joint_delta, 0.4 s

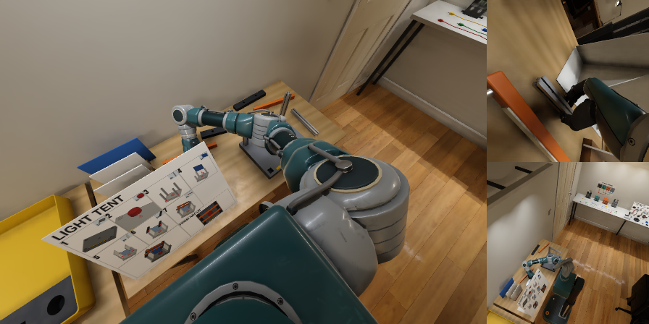R joints 49 23 -63 65 92 -102 -153, 470 -42 18, -1 43 -90, -100 -4 -1, 15, tips 15 32 124, 23 62 125, 6 62 124, -10 40 63, -21 39 57. Torso joints 741. Base. Head -35 63. Camera 105 -39 662, 36 -26 -90, -58 -81 0

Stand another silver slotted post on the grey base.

R502504503511503496508485t501510497i499493498m500495498r500501494l500501496 B500500500
